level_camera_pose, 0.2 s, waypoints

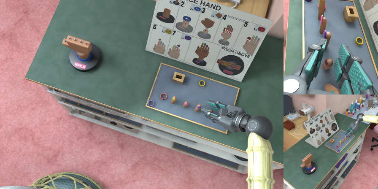R 265 1271 292, -53 72 44, 64 -1 77, 27. Camera 1343, 0 96 27, 100 0 0
R566818323447572544564499577027

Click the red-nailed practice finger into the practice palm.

R566818323448573544564499577010
